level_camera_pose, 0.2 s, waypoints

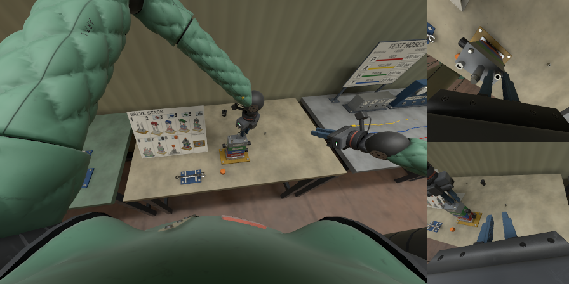R 450 489 388, -38 57 72, 88 0 47, 20. L 162 597 468, 0 100 0, 82 0 58, 20. Base. Head 1 55. Camera 808, 0 82 57, 100 1 0
R612622347462557572588500547020 L540649367500600500582500558020 B500500500 E500500

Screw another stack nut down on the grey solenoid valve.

L540649367500600500582500558000
